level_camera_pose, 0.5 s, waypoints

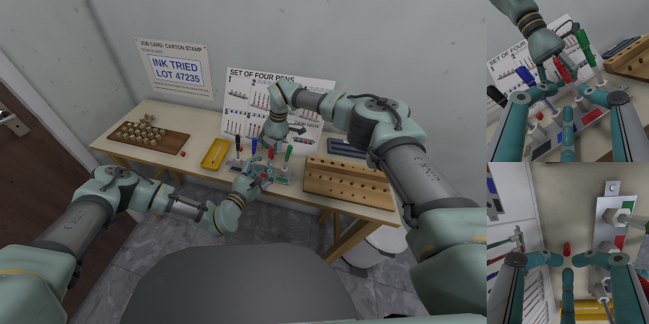R 117 536 541, 0 100 0, -76 0 -65, 15, tips 0 -16 132, 13 8 131, -14 8 132. L 65 510 432, 53 0 85, 85 0 -53, 37, tips 0 26 146, 23 -13 147, -23 -13 146. Base. Camera 593, 0 75 66, 100 0 0
R529634385500600500424500435015t500500500i500500500m500500500 L516628358553500585585500447037t500500500i500500500m500500500 B500500500

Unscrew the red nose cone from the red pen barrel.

R526610375500600500402500520016i500500501m500501501 Lt500501500m499500500
